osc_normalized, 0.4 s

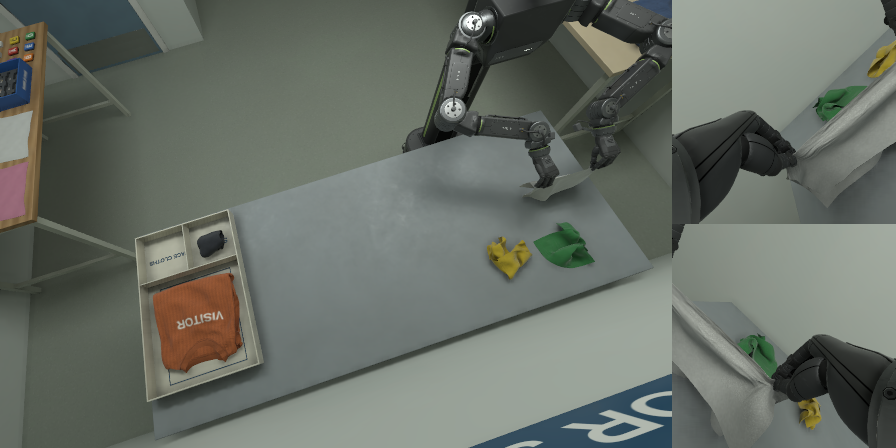R 626 -78 143, 34 4 -94, 93 11 34, 0, tips 12 35 104, 19 41 105, 4 42 106, -10 38 103, -23 40 92. L 620 128 144, 35 -2 -94, -94 6 -35, 0, tips 14 -34 105, 18 -45 106, 3 -38 105, -10 -38 102, -23 -40 92. Base. Camera 945 -894 1187, -35 3 -93, 28 96 -7

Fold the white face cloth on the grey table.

[-0.117, 0.001, -0.072, 0.012, -0.045, 0.000, 0.99, 0.000, 0.000, 0.000, 0.000, 0.000, 0.000, 0.000, 0.000, 0.000, 0.000, 0.000, 0.000, 0.000, 0.000, 0.000, -0.113, -0.002, -0.076, 0.000, -0.048, 0.011, 1.00, 0.000, 0.000, 0.000, 0.000, 0.000, 0.000, 0.000, 0.000, 0.000, 0.000, 0.000, 0.000, 0.000, 0.000, 0.000, 0.000, 0.000, 0.000]
